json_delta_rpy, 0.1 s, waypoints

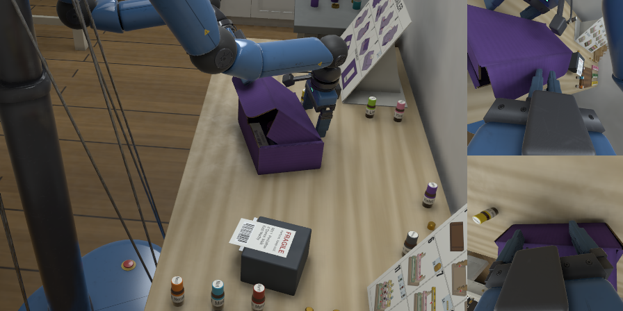R 569 -93 70, 4 24 -97, -15 -96 -24, 94. L 401 -33 188, 21 -76 -61, -47 -63 62, 13. Base. Camera -112 -1176 851, 32 75 -58, 93 -37 2

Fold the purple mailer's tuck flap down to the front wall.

{"right": {"position": {"x": 0.6, "y": -0.3, "z": -0.5}, "rotation": {"roll": 0.0, "pitch": -0.2, "yaw": 0.0}}, "left": {"position": {"x": 0.8, "y": -0.5, "z": -41.1}, "rotation": {"roll": 10.8, "pitch": -31.1, "yaw": -14.2}, "grip": 0.15}, "base": {"forward": 0.1, "left": -0.2, "turn_left": 0.0}}
